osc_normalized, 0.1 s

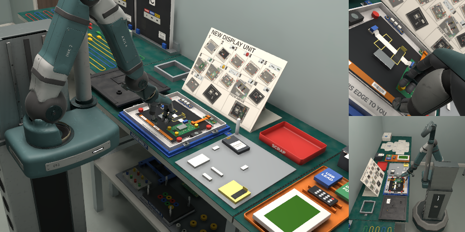R 44 419 66, 1 0 -100, -2 100 0, 20, tips 15 29 124, 21 64 125, 5 64 125. Base. Camera 1081 -354 900, -66 53 -53, 61 79 4

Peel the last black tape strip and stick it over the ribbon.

[0.000, 0.000, 0.000, 0.000, 0.000, 0.000, 0.57, 0.000, 0.000, 0.000, 0.000, 0.000, 0.000, 0.000, 0.000, 0.000, 0.205, 0.000, 0.000]
